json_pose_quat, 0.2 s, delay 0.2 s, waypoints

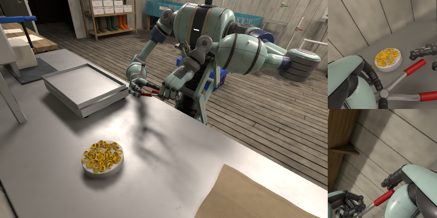R 550 64 168, 6 100 8, 98 -7 20, 96, tips 15 -10 123, 23 102 126, 7 104 125, -10 40 66. L 553 165 179, -2 -17 -99, -100 4 2, 6, tips 18 -32 107, 19 -62 108, 6 -45 63, -10 -43 56. Camera 986 468 532, -64 -47 -61, -64 77 8
{"right": {"position": [0.550, 0.064, 0.168], "rotation": [0.447, -0.443, -0.514, -0.583], "gripper": 0.096, "thumb": [0.015, -0.010, 0.123], "index": [0.023, 0.102, 0.126], "middle": [0.007, 0.104, 0.125], "ring": [-0.010, 0.040, 0.066]}, "left": {"position": [0.553, 0.165, 0.179], "rotation": [0.067, 0.691, -0.717, 0.054], "gripper": 0.006, "thumb": [0.018, -0.032, 0.107], "index": [0.019, -0.062, 0.108], "middle": [0.006, -0.045, 0.063], "ring": [-0.010, -0.043, 0.056]}}

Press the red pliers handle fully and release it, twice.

{"right": {"position": [0.548, 0.065, 0.157], "rotation": [0.419, -0.418, -0.521, -0.615], "thumb": [0.015, -0.011, 0.124], "index": [0.023, 0.104, 0.125], "ring": [-0.010, 0.041, 0.065]}, "left": {"position": [0.554, 0.165, 0.179], "rotation": [0.069, 0.688, -0.720, 0.054], "gripper": 0.000, "thumb": [0.018, -0.042, 0.100], "index": [0.020, -0.052, 0.103], "ring": [-0.010, -0.042, 0.056]}}
